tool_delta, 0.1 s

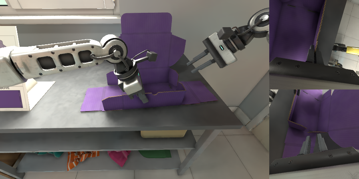R 228 226 410, -61 76 23, -41 -54 73, 23. L 36 299 306, 43 90 6, 11 2 -99, 3. Base. Head -9 40. Camera 354, 0 64 77, 100 0 0

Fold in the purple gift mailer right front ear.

R503521502504484470505 L504496503501500496497 B500500500
